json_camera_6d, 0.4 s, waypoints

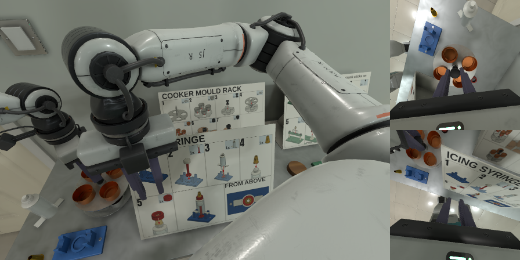R -93 126 334, 2 76 65, 93 -25 27, 25. L -306 132 479, 0 72 69, -68 -51 53, 30. Base. Camera 1360, 0 -72 -69
{"right": {"position": [-0.093, 0.126, 0.334], "rotation": [-0.370, -0.600, 0.709, 0.929, -0.255, 0.269], "gripper": 0.025}, "left": {"position": [-0.306, 0.132, 0.479], "rotation": [-0.736, 0.465, -0.492, -0.677, -0.508, 0.532], "gripper": 0.030}, "base": [0.000, 0.000, 0.000]}

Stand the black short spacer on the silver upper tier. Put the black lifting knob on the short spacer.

{"right": {"position": [-0.093, 0.126, 0.334], "rotation": [-0.370, -0.600, 0.709, 0.929, -0.255, 0.269], "gripper": 0.025}, "left": {"position": [-0.306, 0.136, 0.483], "rotation": [-0.736, 0.465, -0.492, -0.677, -0.508, 0.533], "gripper": 0.021}, "base": [0.000, 0.000, 0.000]}
